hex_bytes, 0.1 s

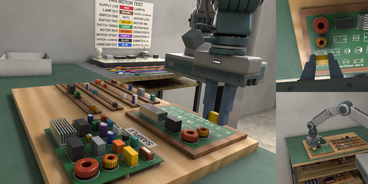R 162 148 394, -1 100 1, -56 -1 83, 24. Camera 216, 2 26 96, 100 -6 0

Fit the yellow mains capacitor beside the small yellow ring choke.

7FF7F9836800800800FF4
